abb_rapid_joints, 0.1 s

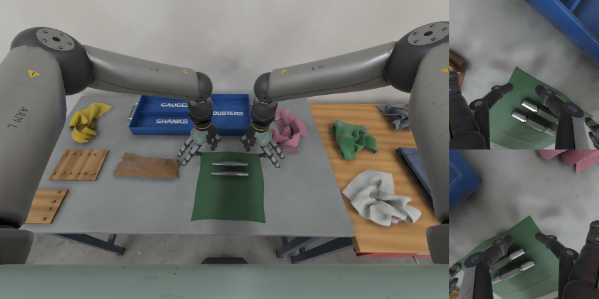R joints 100 17 -128 87 -56 11 -78, 561 -120 44, 0 0 -100, -52 -86 0, 37, tips 0 -28 145, 23 103 129, 0 27 147, -23 102 129. L joints 98 10 -126 81 -56 14 -79, 570 72 41, -1 -1 -100, 48 -88 0, 37, tips 0 28 145, 23 -102 129, 0 -27 147, -23 -103 129. Torso joints 809. Base. Head 0 54. Camera 129 -1 665, 58 0 -82, 0 -100 0
T_ROB_R: MoveAbsJ [100.3,16.7,-127.9,87.4,-55.6,11.0,-78.0], vmax, fine, tool0;
T_ROB_R: g_MoveTo 37.2;
T_ROB_R: Set_thumb [0.0,-28.2,144.6];
T_ROB_R: Set_index [23.0,102.6,129.1];
T_ROB_R: Set_middle [0.0,26.7,146.7];
T_ROB_R: Set_ring [-23.0,102.3,129.3];
T_ROB_L: MoveAbsJ [98.3,10.0,-126.4,81.0,-56.2,13.5,-79.0], vmax, fine, tool0;
T_ROB_L: g_MoveTo 37.2;
T_ROB_L: Set_thumb [0.0,28.3,145.0];
T_ROB_L: Set_index [23.0,-102.2,129.3];
T_ROB_L: Set_middle [0.0,-26.6,146.7];
T_ROB_L: Set_ring [-23.0,-102.7,129.0];
Set_torso [809.2];
Set_base [0.0,0.0,0.0];
Set_head [0.0,54.4];

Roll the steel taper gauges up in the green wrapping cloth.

T_ROB_R: MoveAbsJ [99.5,16.9,-127.1,86.4,-55.8,11.0,-87.5], vmax, fine, tool0;
T_ROB_R: g_MoveTo 37.6;
T_ROB_R: Set_thumb [0.0,-27.5,144.5];
T_ROB_R: Set_index [23.0,102.3,129.3];
T_ROB_R: Set_middle [0.0,26.3,146.8];
T_ROB_R: Set_ring [-23.0,102.9,129.5];
T_ROB_L: MoveAbsJ [98.6,9.0,-127.7,80.0,-55.2,14.6,-87.7], vmax, fine, tool0;
T_ROB_L: g_MoveTo 37.5;
T_ROB_L: Set_thumb [0.0,27.8,144.7];
T_ROB_L: Set_index [23.0,-102.2,129.2];
T_ROB_L: Set_middle [0.0,-26.1,146.9];
T_ROB_L: Set_ring [-23.0,-103.1,129.3];
Set_torso [808.1];
Set_base [0.0,-0.1,0.0];
Set_head [-0.2,54.4];
